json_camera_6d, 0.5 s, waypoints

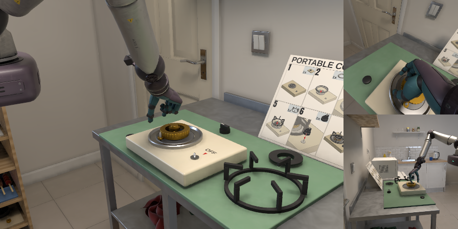R -42 4 1037, -25 79 56, 66 -28 70, 30, tips 15 15 124, 16 77 125, 7 43 73, -10 40 65, -21 39 59. Base. Camera 1337, -5 -94 -34
{"arm": {"position": [-0.042, 0.004, 1.037], "rotation": [-0.707, -0.542, 0.455, 0.662, -0.280, 0.696], "gripper": 0.030, "thumb": [0.015, 0.015, 0.124], "index": [0.016, 0.077, 0.125], "middle": [0.007, 0.043, 0.073], "ring": [-0.010, 0.040, 0.065], "little": [-0.021, 0.039, 0.059]}, "base": [0.000, 0.000, 0.000]}

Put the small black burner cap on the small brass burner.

{"arm": {"position": [-0.096, 0.006, 1.073], "rotation": [-0.205, -0.678, 0.706, 0.978, -0.112, 0.176], "gripper": 0.032, "thumb": [0.015, 0.014, 0.124], "index": [0.015, 0.079, 0.125], "middle": [0.007, 0.043, 0.074], "ring": [-0.010, 0.040, 0.067], "little": [-0.021, 0.039, 0.060]}, "base": [0.000, 0.000, 0.000]}
